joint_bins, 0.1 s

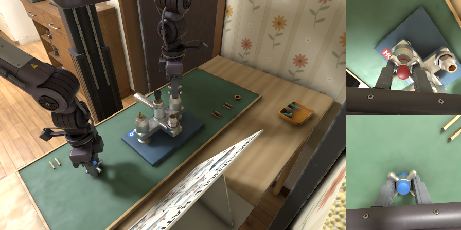R joints 79 40 -122 84 -50 -5 78, 465 -250 31, 0 0 -100, -84 54 0, 30. L joints 88 24 -111 96 -69 -4 33, 449 77 151, 0 0 -100, 79 -62 0, 30. Torso joints 836. Base. Camera 934 -297 580, -60 45 -66, 62 78 -4

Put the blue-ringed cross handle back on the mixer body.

128 128 128 128 128 128 128 0 127 127 127 127 129 127 127 0 128 128 128 128
